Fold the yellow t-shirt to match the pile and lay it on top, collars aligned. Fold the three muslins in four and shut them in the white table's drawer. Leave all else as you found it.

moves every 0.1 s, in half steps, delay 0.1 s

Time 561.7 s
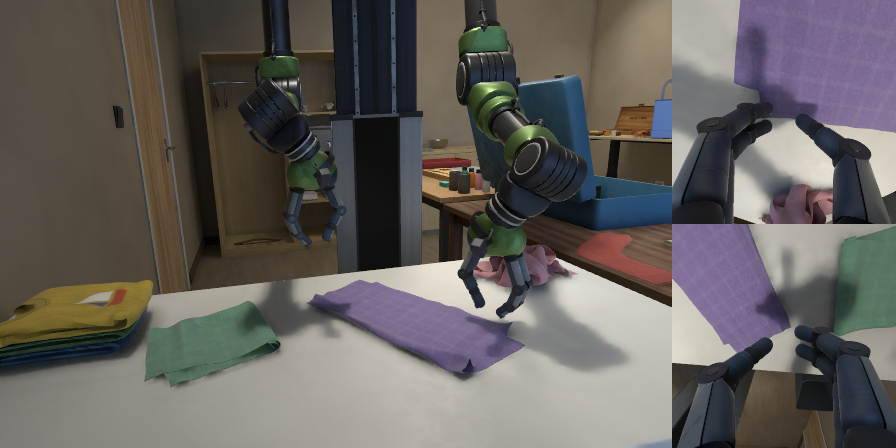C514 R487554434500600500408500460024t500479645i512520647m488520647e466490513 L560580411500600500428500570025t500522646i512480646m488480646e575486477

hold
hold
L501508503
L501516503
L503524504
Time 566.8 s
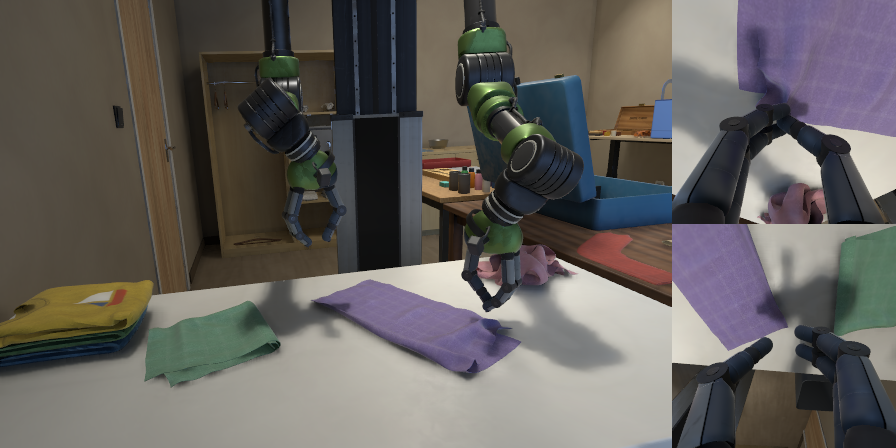C514 R487554434500600500408500460024t500479645i512520647m488520647e466490513 L559578411500600500427500569000t500501643i512498645m488499645e575487478

L488472487500494500500t500484491i500514493m500513493
hold
L496494498
Lt500490495i500509495m500509496
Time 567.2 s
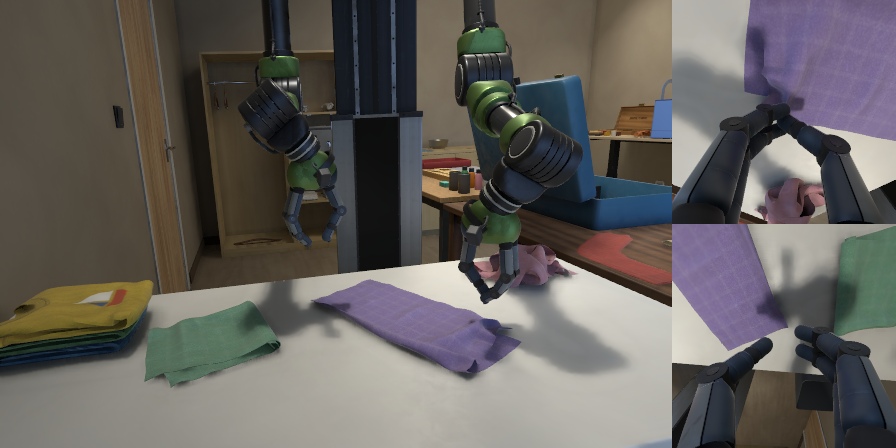C514 R487554434500600500408500460024t500479645i512520647m488520647e466490513 L557574409500600500425500566000t500501643i512498646m488499645e574487478

Lt500495498i500505498m500504499
Lt500501500i500500499m500499500
Lt500503501i500499501m500498501
Lt500502500i500499500m500499500
Rt500497500i500503500m500503500 L499498502t500500499i500501500
R502488501498504499500 L497488505494504499500t500504500i500496500m500495500
R506476501496510500500 L495474511488510501500t500516502i500485501m500484501
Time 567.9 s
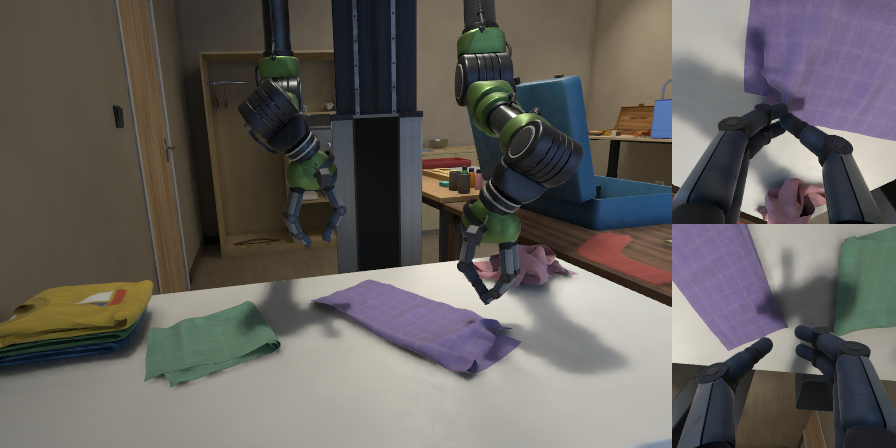C514 R487554434500600500408500460025t500478645i512521647m488520647e466490513 L557574409500600500425500566000t500504644i512496646m488497646e574487478

R506466501493516501500 L492464516482514500500t500523502i500479501m500479501
R508462502491518500500 L491460518479518501500t500522501i500479500m500478500
R506460501491520500500 L489462517478520500500i500486500m500486500
R504462500489520499500 L487464516477522502500
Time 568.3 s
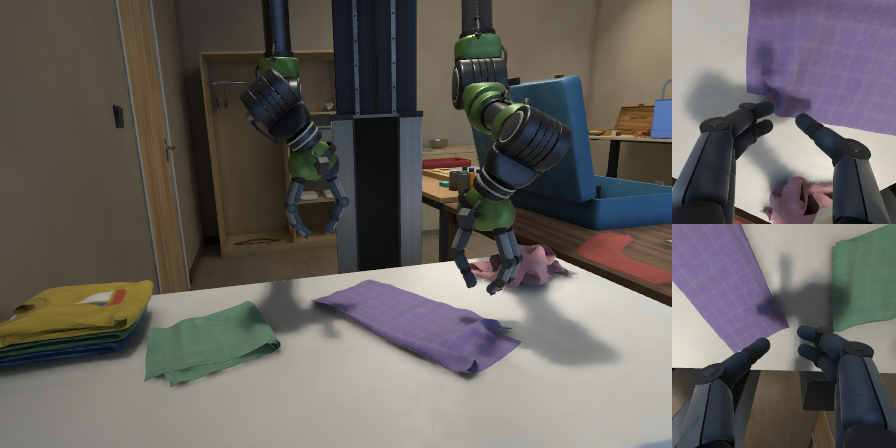C514 R488549434499600496405498468030t500476645i512523647m488523647e466490517 L556569411500600491430506571030t500525646i512478647m488478647e574489487

R503466499491518500500 L486468513477522497500t500502500i500497500
R500470500494516499500 L485472512477524493500
R497472501496514498500 L483476511478526491500t500499500m500501500
R495472502496514498500 L482478513479526489500m500501500
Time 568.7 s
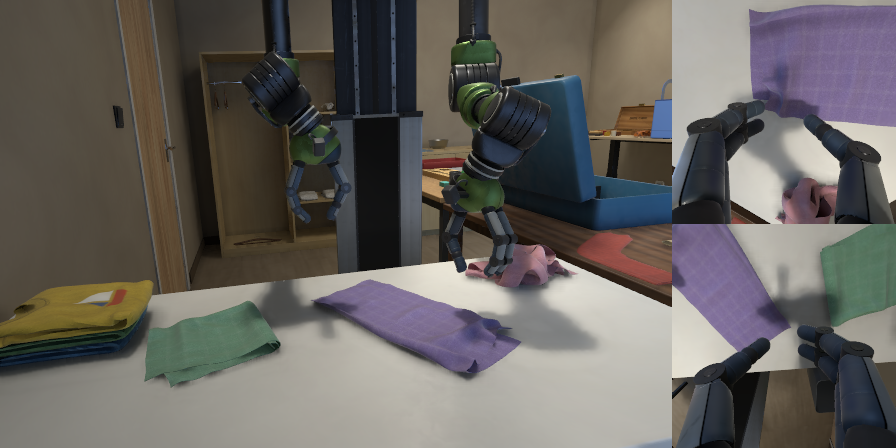C514 R489542433499600491402497479030t500476645i512523647m488523647e465489521 L553563413499597477441518579043t500531645i512471647m488471647e575490496

R495472502496514498500 L482478513477526488500
R492472503496514498500 L482476513477528488500
R489474503496514498500 L480478512477528488500
R486476502496514500500 L480480512477528488500
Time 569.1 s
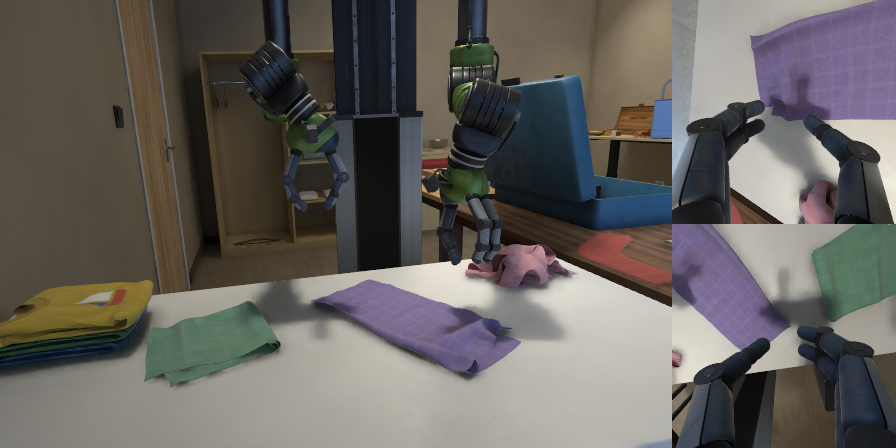C514 R488538433499599489401498488030t500476645i512523647m488523647e465489523 L550559414501593463456533584042t500530645i512471647m488471647e576490504

R483478503496514500500 L478482511477528488500
R481478502496512500500 L478484511477528488500
R480480503496512498500 L479486510477526488500
R480484503496512498500 L480488508477526488500
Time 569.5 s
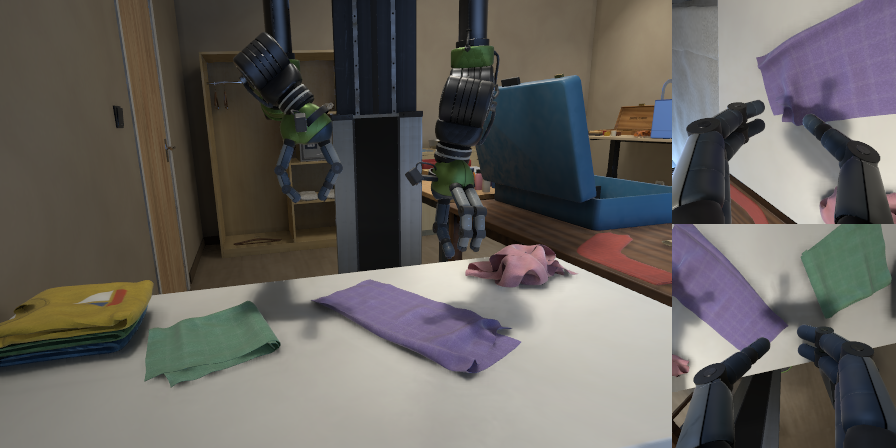C514 R485533433499599487400498496030t500476645i512523647m488523647e466489526 L546555416500587450474548584042t500530645i512471647m488471647e579489510

R478486504496512498500 L480490508479526489500
R476488503496512500500 L479492505479524489500
R475490505496512500500 L479494505480522490500
R475492505497512501500 L481496506482522491500
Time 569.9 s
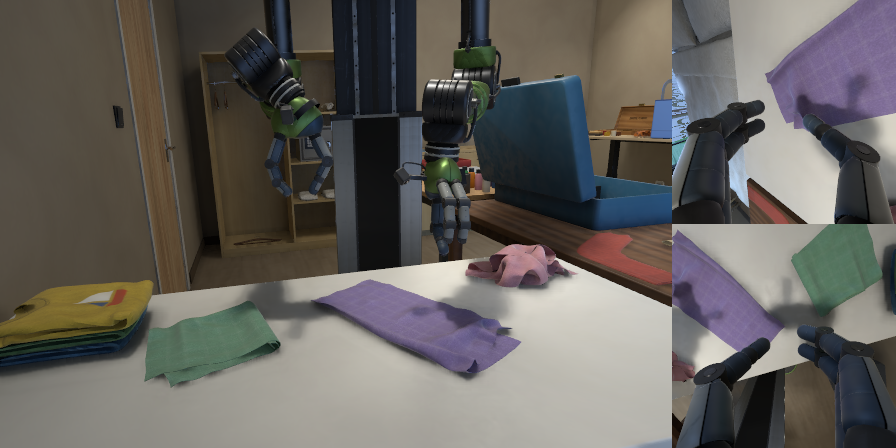C514 R481531434499599485400500504030t500476645i512523647m488523647e466489528 L542553416497579439491560579042t500530645i512471647m488471647e582489514

R475496505498510499500 L482496504482522491500
R476496503498510499500 L483496503484520492500
R483498503 L488498501488514494500
R490498502
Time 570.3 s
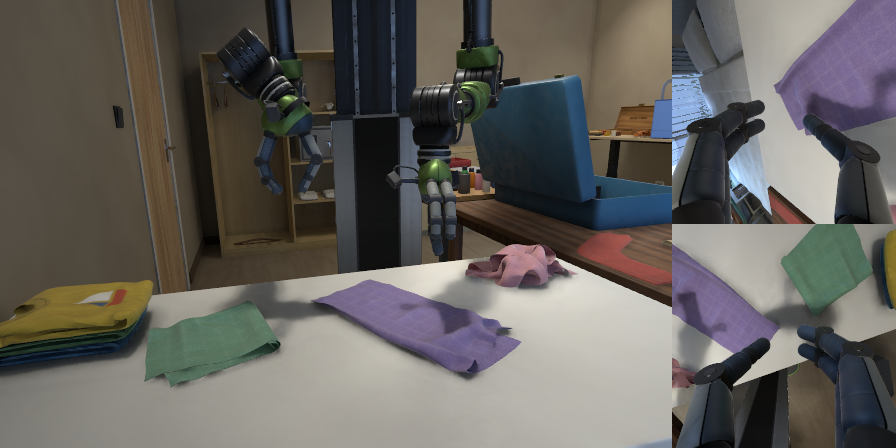C514 R476530434498599483401500510030t500476645i512523647m488523647e467488530 L539552417493573431506569572042t500530645i512471647m488471647e584488516

L499500502
hold
hold
B499500501
B493498504
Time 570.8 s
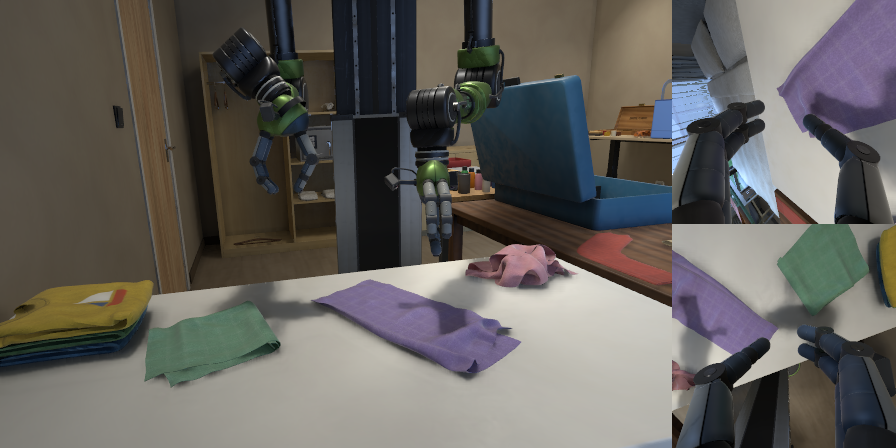C514 R475530434498599483401500512030t500476645i512523647m488523647e468488530 L538553417492571430509571570042t500530645i512471647m488471647e585488517

B484495510
B475492516
B466489521
B458486526
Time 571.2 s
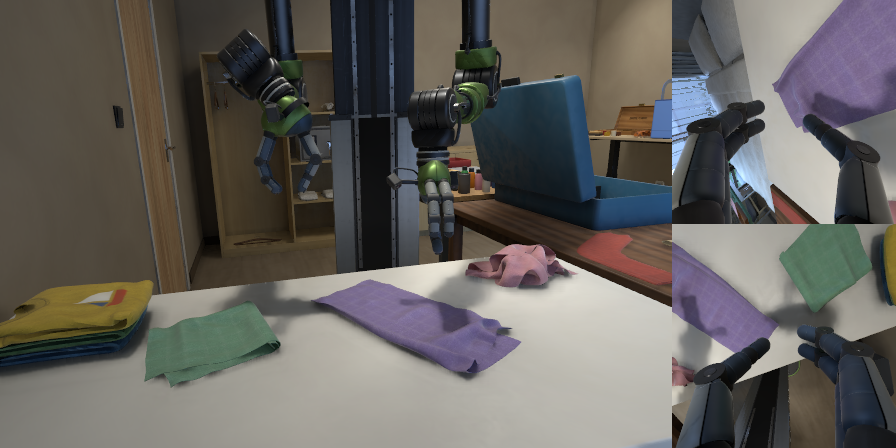C514 R477530438498599483400500509030t500476645i512523647m488523647e467488535 L540553422494571430507570571042t500530645i512471647m488471647e584488525

R498498508 B451484531
B446482534
B442480537
B438478540
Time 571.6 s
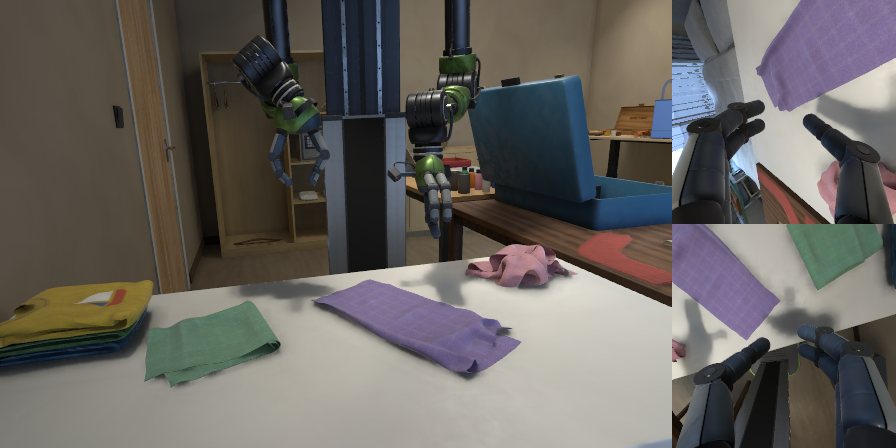C514 R480530457500599483400500500030t500476645i512523647m488523647e461488552 L545552447500571429500571571042t500530645i512471647m488471647e579488552

B436477541
B435477542
B435478541
B437479540
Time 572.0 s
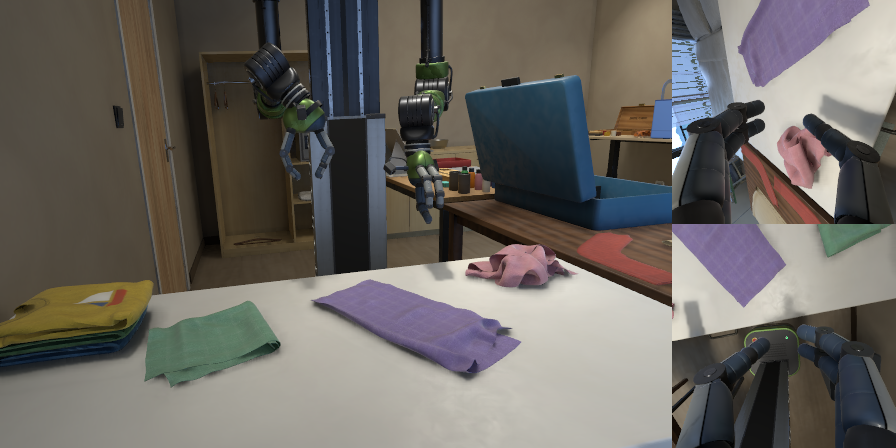C514 R482530480502599483401500488030t500476645i512523647m488523647e452488572 L548552478509571430492571570042t500530645i512471647m488471647e569488586

B441479538
B445481535
B450483532
B457486527
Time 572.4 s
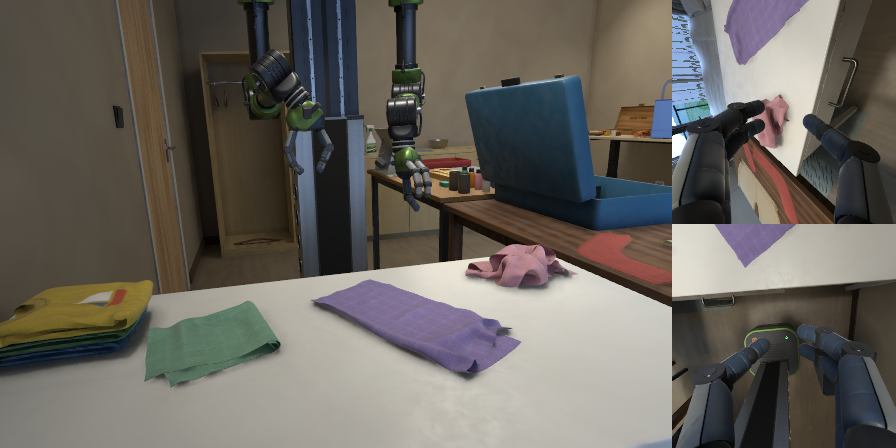C514 R481530503504599483403500476030t500476645i512523647m488523647e441488590 L547552508517571431484571569042t500530645i512471647m488471647e555488618

B465488522
B474491517
B482494512
B491498506
